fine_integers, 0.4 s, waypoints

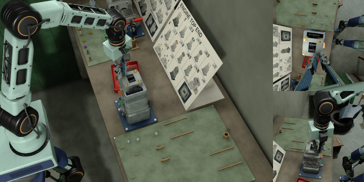R 441 172 253, 0 0 -100, -92 -39 0, 12. Base. Camera 258 -829 1469, 14 58 -80, 95 -31 -7
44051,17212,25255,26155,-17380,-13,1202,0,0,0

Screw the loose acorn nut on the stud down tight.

43959,17315,25268,16140,-26942,-17,25,-1,2,1
